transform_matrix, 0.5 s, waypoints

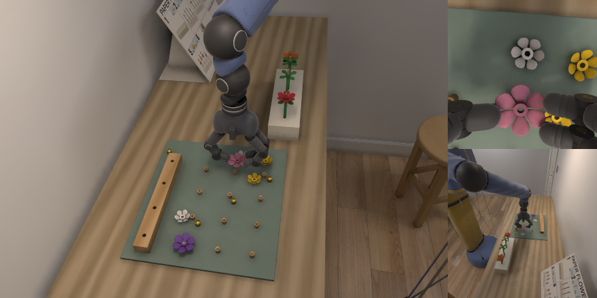R 708 -77 56, -1 0 -100, -98 -22 1, 36, tips 0 -31 159, 15 28 160, -15 27 160. Base. Camera 427 575 817, 31 -63 -71, -92 -39 -6
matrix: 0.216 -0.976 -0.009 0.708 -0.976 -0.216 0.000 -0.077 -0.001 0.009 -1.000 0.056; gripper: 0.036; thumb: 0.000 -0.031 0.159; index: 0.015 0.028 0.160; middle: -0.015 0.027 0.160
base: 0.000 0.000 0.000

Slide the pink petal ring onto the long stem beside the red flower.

matrix: 0.161 -0.986 -0.039 0.652 -0.987 -0.161 -0.007 -0.242 0.000 0.039 -0.999 0.154; gripper: 0.022; thumb: 0.000 -0.030 0.158; index: 0.015 0.025 0.159; middle: -0.015 0.026 0.160
base: 0.000 0.000 0.001
